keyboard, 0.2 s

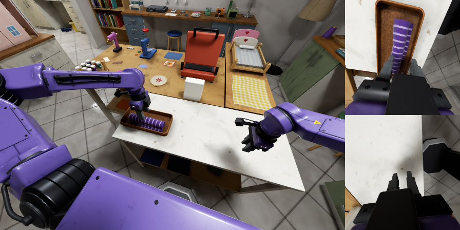R 322 483 193, 0 100 0, -28 0 -96, 24. L -147 471 364, 0 100 1, -28 1 -96, 46. Base. Camera 596, 0 80 60, 100 0 0

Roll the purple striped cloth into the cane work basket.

L> a1 r5 s3
